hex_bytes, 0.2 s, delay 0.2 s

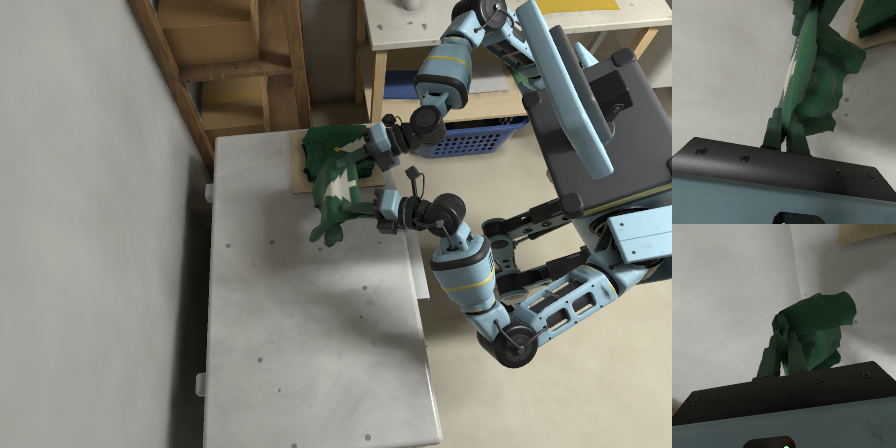R -6 863 618, -90 38 -22, 38 92 3, 11. L 7 859 501, -90 34 27, 37 93 4, 8. Base. Camera 1940, -2 88 48, 100 3 0

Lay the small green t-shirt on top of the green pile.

800800800800800800EAB800800800800800800F3B821660800
